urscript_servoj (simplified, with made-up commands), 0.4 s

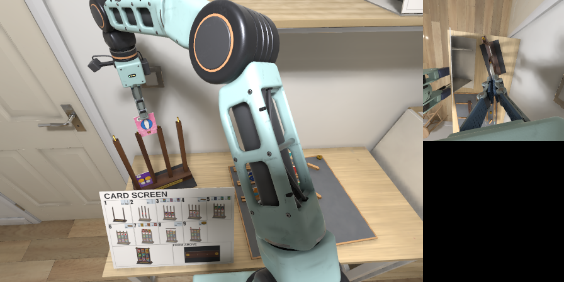R joints -16 41 32 63 -21 81 113, 531 321 420, 0 -1 -100, 93 37 0, 1. Torso joints 443. Base. Camera 0 130 830, 69 -4 -72, -5 -100 0
servoj([-0.2713, 0.7095, 0.5608, 1.1061, -0.3622, 1.4215, 1.9645])
rq_move(253)
set_torso([0.443])
set_base([0.000, 0.000, 0.0000])

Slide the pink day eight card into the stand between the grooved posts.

servoj([-0.2472, 0.7491, 0.5718, 1.2189, -0.3985, 1.2855, 1.9978])
rq_move(255)
set_base([0.000, 0.000, -0.0001])
